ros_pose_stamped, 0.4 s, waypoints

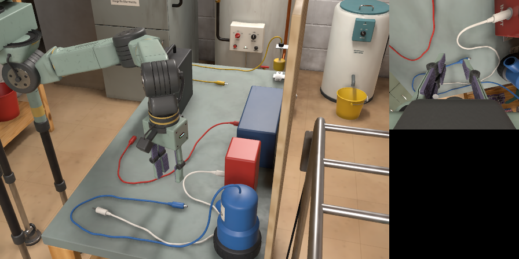R 767 -261 83, 1 4 -100, 95 -30 0, 38. Base. Camera 1033 -943 694, -24 79 -56, 96 27 -2
pose: {position: {x: 0.7675, y: -0.2611, z: 0.0833}, orientation: {x: -0.807, y: -0.591, z: -0.016, w: 0.012}}
gripper: {position: 0.0381}
base: {forward: 0.0000, left: 0.0000, turn_left: 0.000}

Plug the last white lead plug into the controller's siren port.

pose: {position: {x: 0.7314, y: -0.2868, z: 0.0827}, orientation: {x: -0.649, y: -0.760, z: -0.009, w: 0.015}}
base: {forward: -0.0001, left: 0.0000, turn_left: 0.000}
